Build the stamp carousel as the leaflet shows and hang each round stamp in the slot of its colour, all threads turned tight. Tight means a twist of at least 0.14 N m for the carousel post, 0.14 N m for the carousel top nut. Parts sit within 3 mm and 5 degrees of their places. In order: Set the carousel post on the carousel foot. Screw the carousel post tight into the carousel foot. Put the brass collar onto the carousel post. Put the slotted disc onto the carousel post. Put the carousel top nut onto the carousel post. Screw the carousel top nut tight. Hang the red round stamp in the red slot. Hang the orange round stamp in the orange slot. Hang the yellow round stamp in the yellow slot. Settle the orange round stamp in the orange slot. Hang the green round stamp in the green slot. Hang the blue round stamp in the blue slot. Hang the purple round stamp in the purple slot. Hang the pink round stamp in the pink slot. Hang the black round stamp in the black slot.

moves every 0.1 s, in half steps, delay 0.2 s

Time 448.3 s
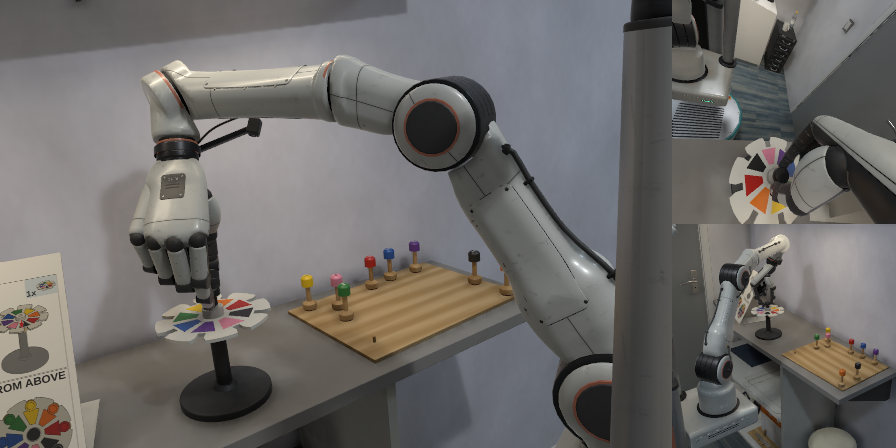C515 R447571444505597524486524404010t521544677i522589679m509562598r486557587l470557578e533514414

R497496503501578503500m500500496r500501496l500501497
R498496504500582504500m500500496r500501496l500501497
R498496505502584505500m500501496r500501497
R499496506502584505500
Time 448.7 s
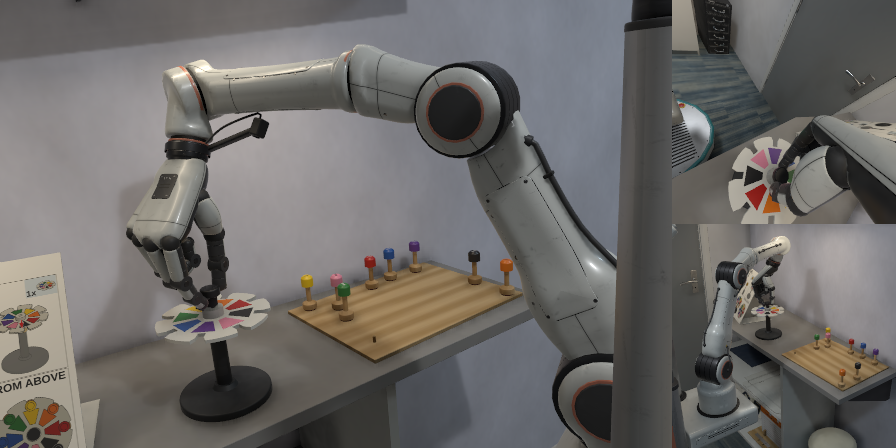C515 R446571444519597517435525429011t521544677i522589679m510562593r486558582l469558574e541510410

R499494506502582505500m500502498r499502499l500501499
R501494507505580504500
R501494507505578504500
R501494507503576503500r500502499
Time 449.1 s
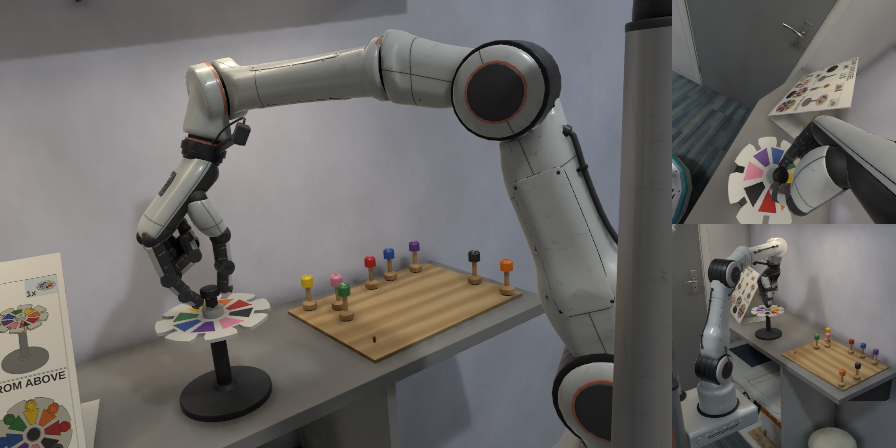C515 R446571445525597505407526475012t522543677i522589679m510563590r486559580l469559573e551506405

R502494510503576503500
R505494509504576502500
R506494507504576502500
R506494507504576502500
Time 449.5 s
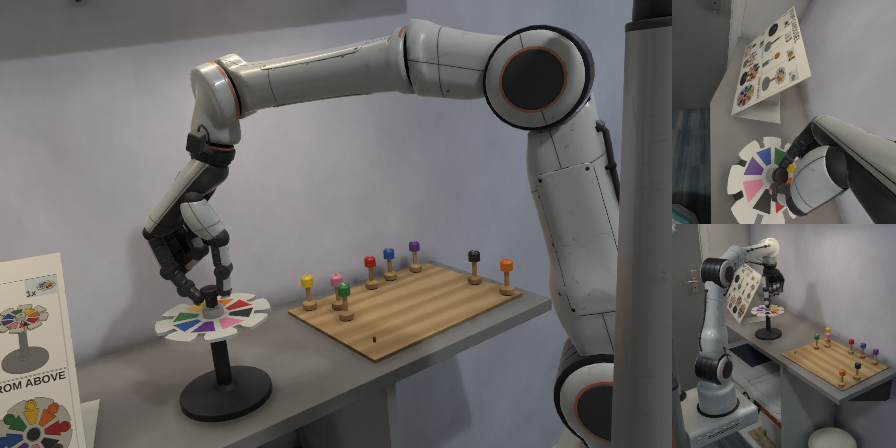C515 R446571445523597491409525532012t522543677i522589678m510564589r486561579l469560572e556504400

R506494507502580501500
R507494505503584499500
R507496503503590499500
R508496501501592498500
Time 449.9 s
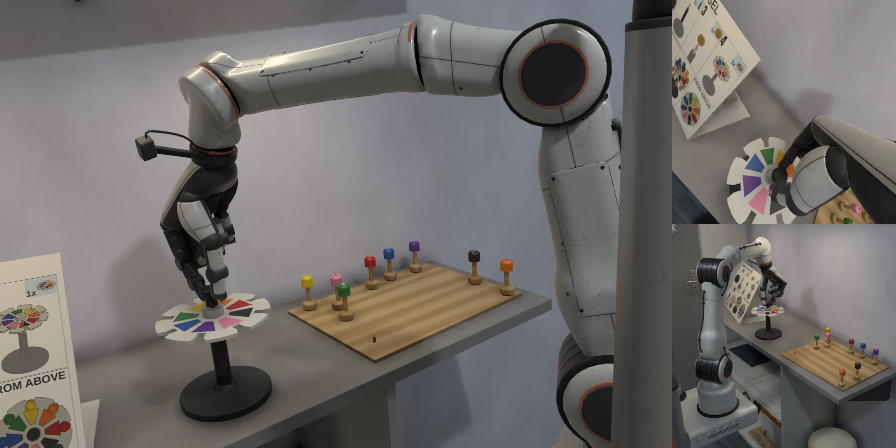C515 R447571445511597478451525584013t522542677i522588678m510564589r486561579l469560572e557504399

R509496500501596498500
R507496499502600496500
R508496497500598496500
R506498496499598497500
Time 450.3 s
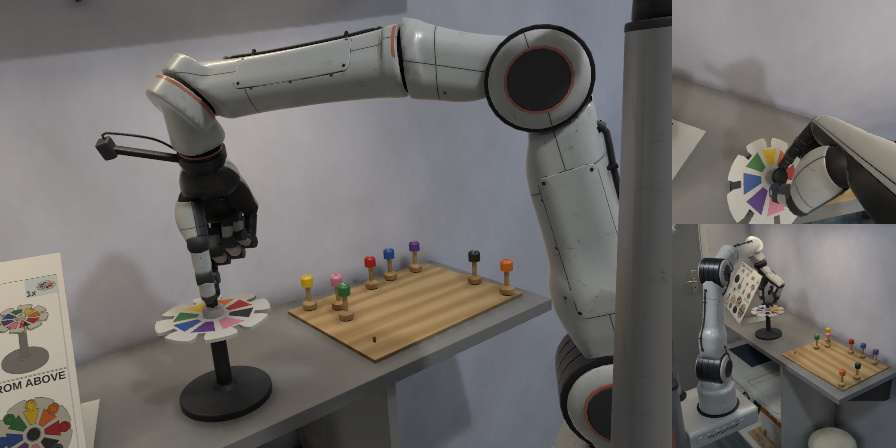C515 R447571445493597477519524595013t521542677i522588678m510564589r486561579l469560572e549506400

R507498494497598497500
R505498493497598497500
R505498493496598498500
R505498493496598498500t504512497i501490497
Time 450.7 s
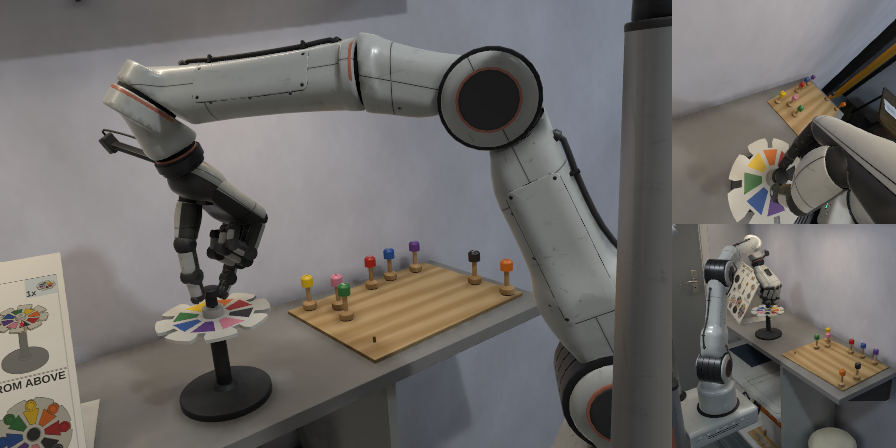C515 R447571445479597488580524555012t520543677i522589678m510564589r486561579l469560572e536511403

R503500493496592498500
R502500495496572500500
R503498497496550500500
R503498499498526499500
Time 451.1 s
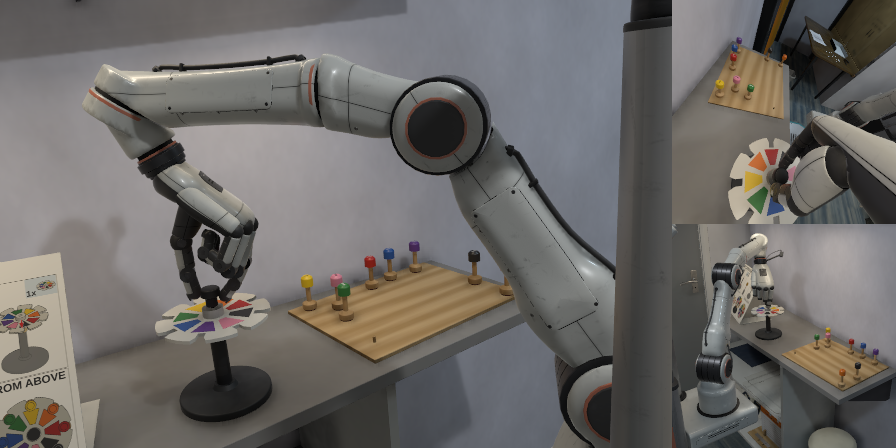C515 R447571445476597502597524500012t520543677i522589678m510564589r486561579l469560572e527516408

hold
R503498499497500501500
hold
hold
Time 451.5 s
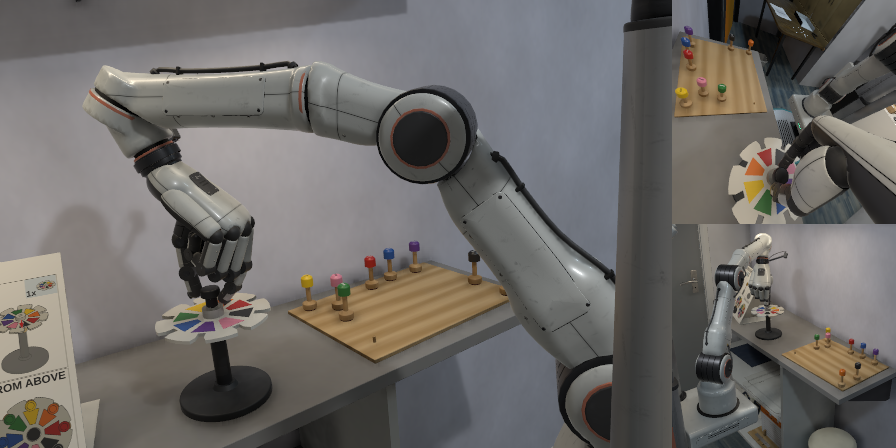C515 R447571445477597505596524483012t520543677i522589678m510564589r486561579l469560572e526517409

Rt503507498i501493498
R504498500500496500500t501502500i500498500
Rt500499500i500501500
R503498499497494501500t500499500i500502500
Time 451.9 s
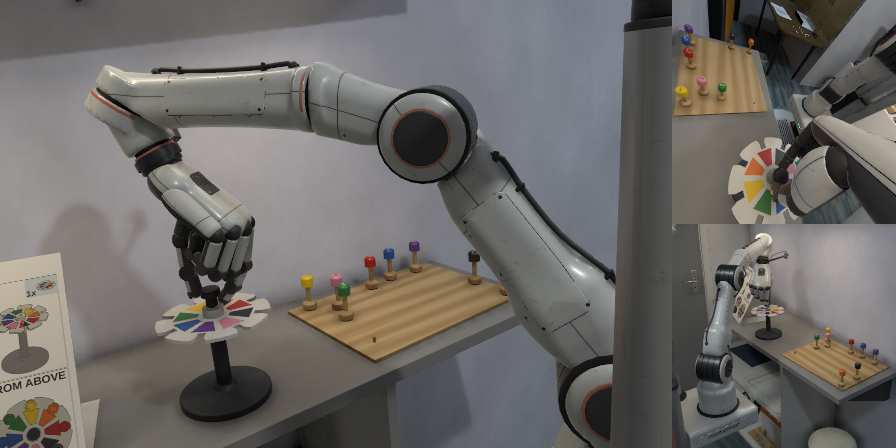C515 R448571445476597505596524485014t520542677i521590679m510564589r486561579l469560572e526517409

R503500499497478501500t501499500i500502500
R502498501500456500500t500498500i499502500
R502498501500430500500t501494500i500506500m500500503r500499502l500499502
R501498503500412500500t501493500i500506500m499501506r500495505l501497507
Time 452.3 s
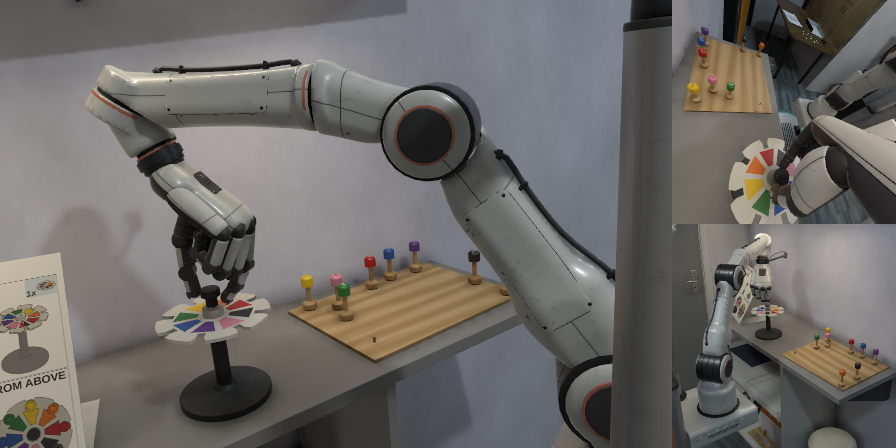C515 R448571445476597500597524502016t520541677i521592679m510564589r486561579l469560572e528516407

R500496504500404500500t501496500m499499506r500499507l501498505
R500496504501400498500m499498510r500499505l501498507
R500496504502402501500i500500499m500499506r500502506l501499506
R498496504502402501500m500502505
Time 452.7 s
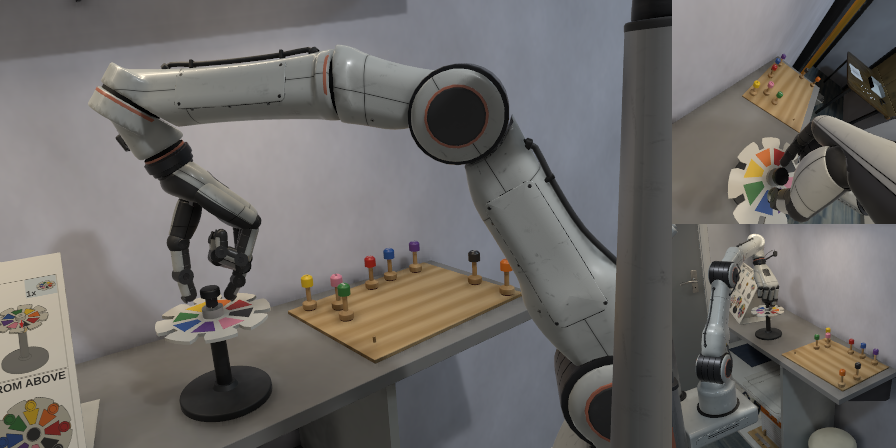C515 R447572445485597481566524572024t521535677i522599679m509562599r486559587l469556580e537511403

R497494503502404501500m500500503r500500503
R497496503501402503500m500499505r500499502l500500502
R497496503501402503500
R497496501501404503500r500499502
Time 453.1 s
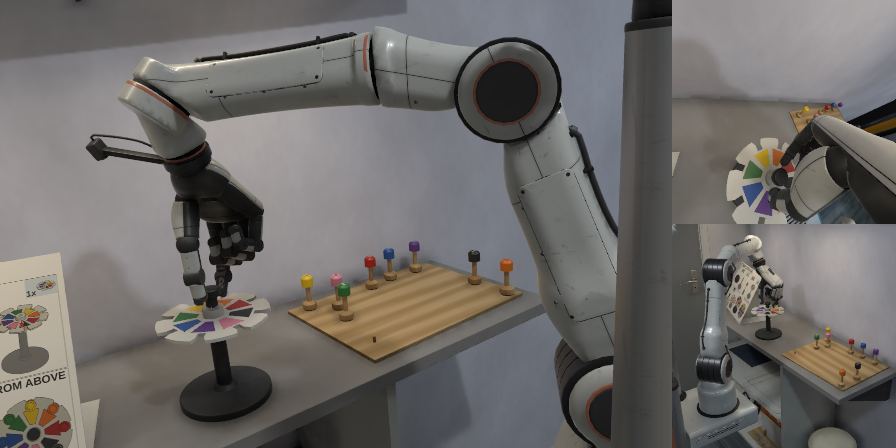C515 R447571446499597475508525597024t521535677i522599678m509562603r486559591l470556584e549506400

R496496498500408504500
R496496498498412504500r500499502
R498498499498416504500
R499498497498420504500
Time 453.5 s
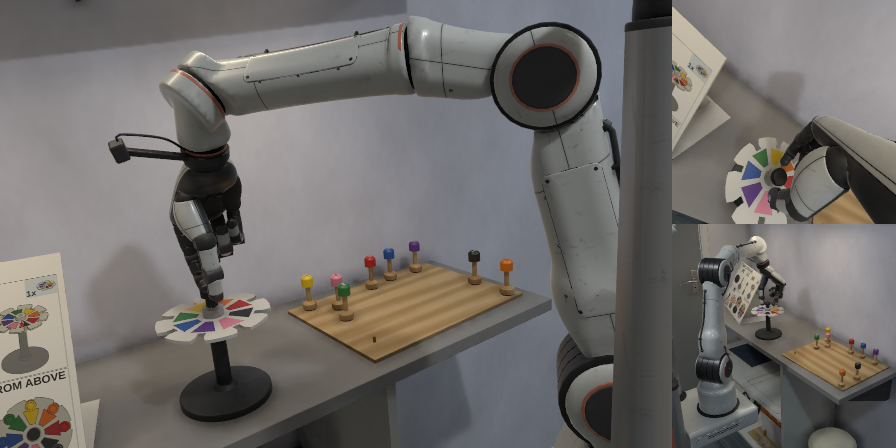C515 R446571446518597482436525572024t521535677i522599678m509562605r486557593l469556585e556504399

R500498496498424504500
R501498494498426504500
R501498494499426502500
R501498494497424501500
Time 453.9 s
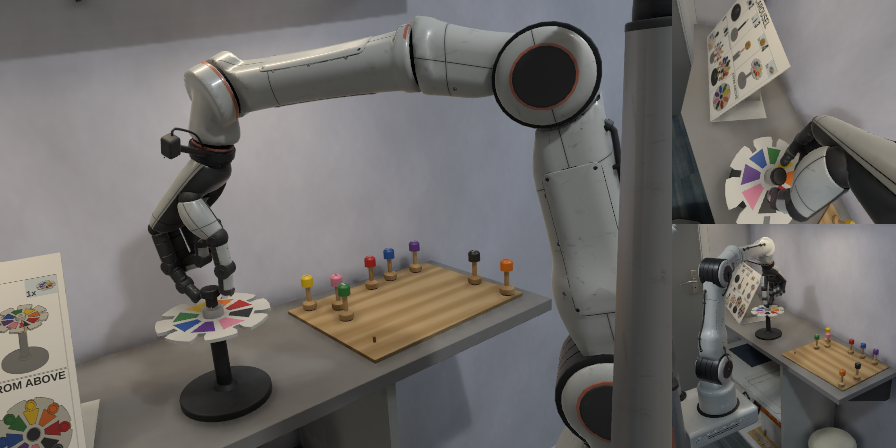C515 R446571445524597493408525531024t521535677i522599678m509562605r486557594l469556585e556504401

R501500494496422500500
R504500495496424500500
R505500493496420500500
R506498492498420499500
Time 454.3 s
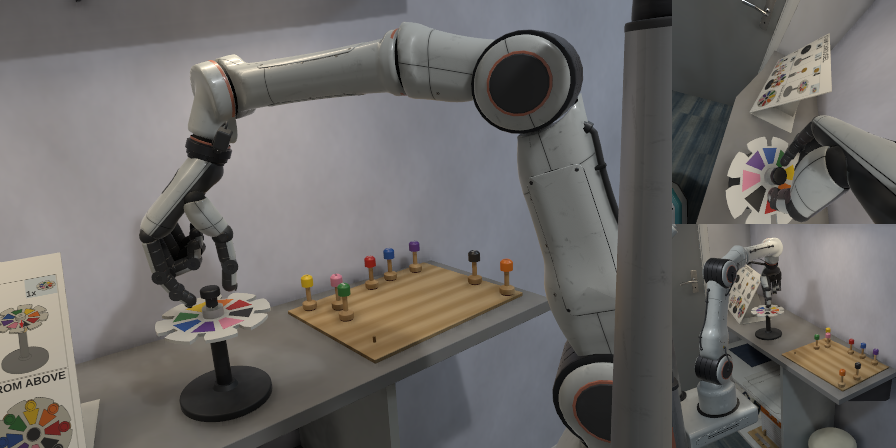C515 R446571445523597509409525467024t521535677i522599678m509562605r486557594l469556585e550506405

R505500493498418499500
R505500493496416498500
R506500496495418496500
R509498495497420497500
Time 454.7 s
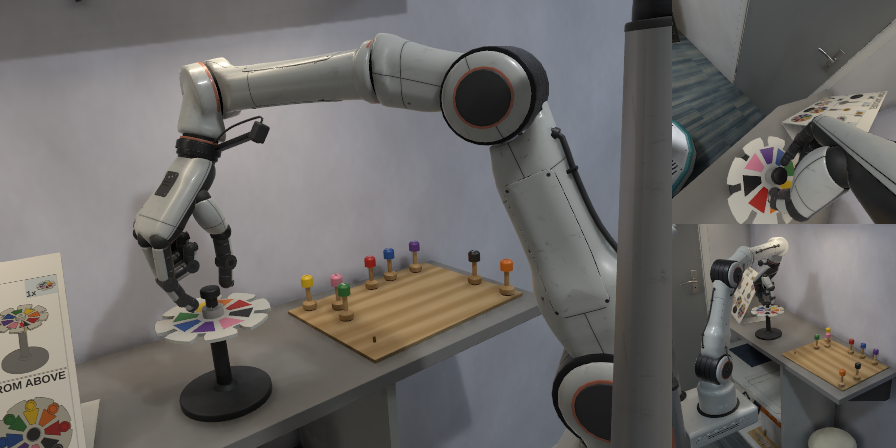C515 R446571444514597520440524424024t521535677i522599678m509562605r486557594l469556585e542510410

R508500497497424497500
R509500500498436495500
R507500499498450495500
R505500498497472497500
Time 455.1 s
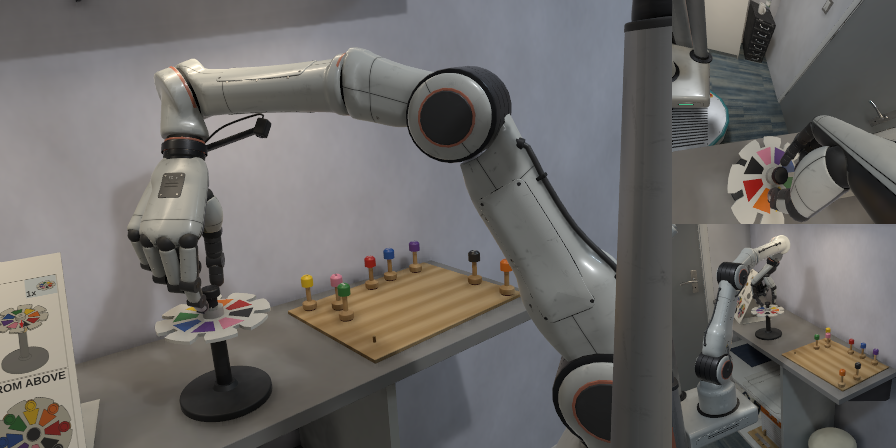C515 R447571444500597525496525403024t521535677i522599678m509562605r486557594l469556585e534514413

hold
hold
hold
R503498499501500498500t501504499i500498500
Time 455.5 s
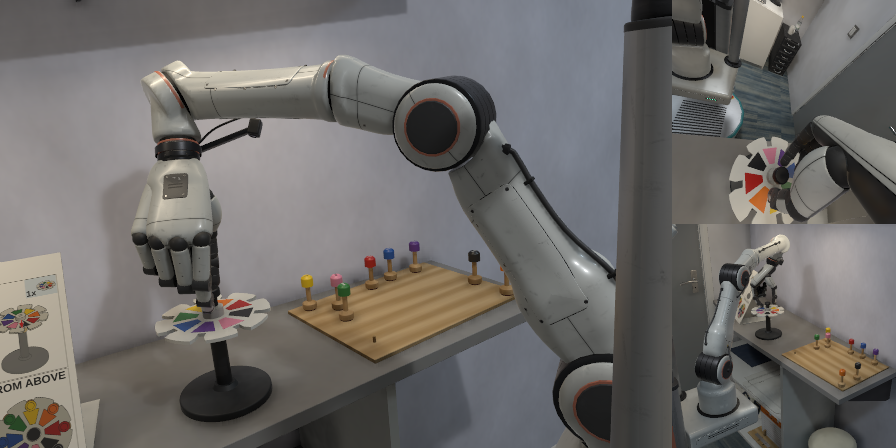C515 R447572444499597524504524403024t521535677i522599678m509562605r486557594l469556585e531515414

Rt501506499i500496500
Rt500505500
Ri500496500
Rt500503500i500496500
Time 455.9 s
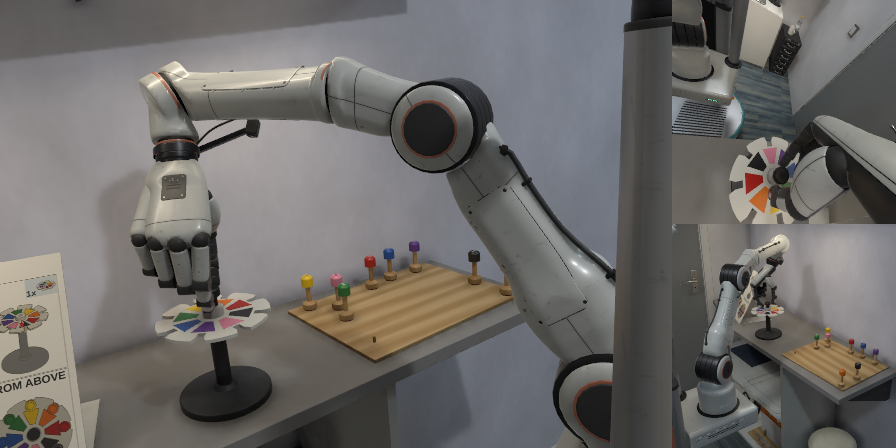C515 R447572444499597524504524403017t521540676i522595678m509562605r486557594l469556585e531516414

Rt500504500i499496500
Rt500504500i500496500
Rt500504500i500495500
Rt500501500i500499500
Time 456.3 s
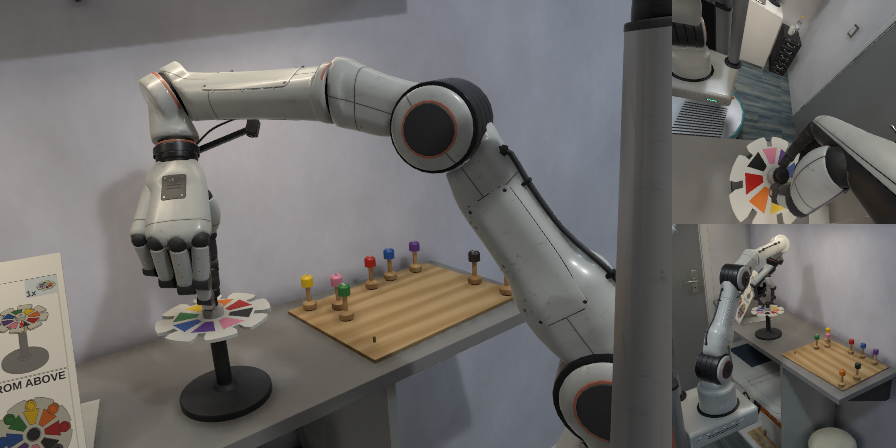C515 R447571444499597524504524403012t521543677i522591679m509562605r486557594l469556585e531516414

Rt500504499i500496499m500500499r500500499l501500498
Rt501508498i501492498m500499495r500500496l501500496
Rt501510497i501490497
R503496499500504500500m500500495r500500496l501501496
R501496498500522500500t500510497i501490497m500500495r500500496l501501496
R499496497499542502500t501510498r500500496
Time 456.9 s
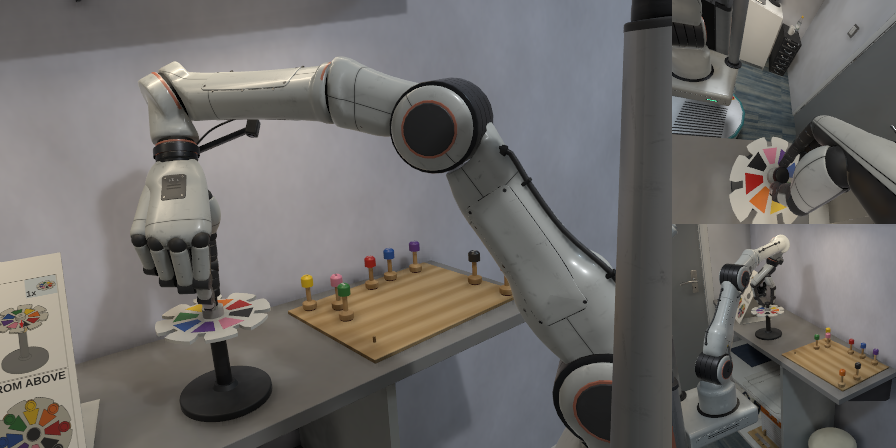C515 R447572444500597524504524403010t522544676i522590678m509561601r486557590l470556581e531516414

R496496498501560503500m500500496r499501496l500501497
R496494498501572503500m500500496r499501496l500501497
R497494501501578503500
R497494503500582504500i501491498m500500496r500501496l500501497
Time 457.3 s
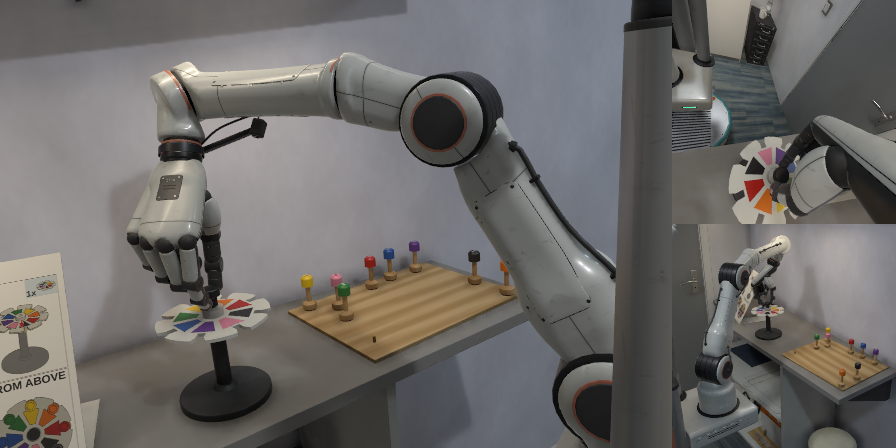C515 R446572444511597522463525411011t522544677i522590678m509562595r486558584l470558576e536513413

R498494504502582505500
R498494504502580505500m500501497r500502498l500501497
R499494506502580505500
R499494506502580505500t500511497m500502498r499502499
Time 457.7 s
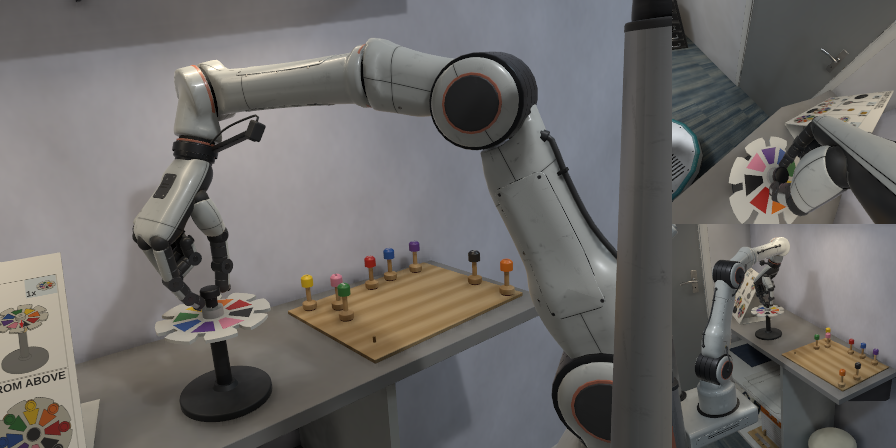C515 R446572444522597513421526444011t522544677i522590678m509562591r486558581l469559573e546508408

R499494506505578504500
R501494507503576503500
R502494510503574503500
R502494510504576502500
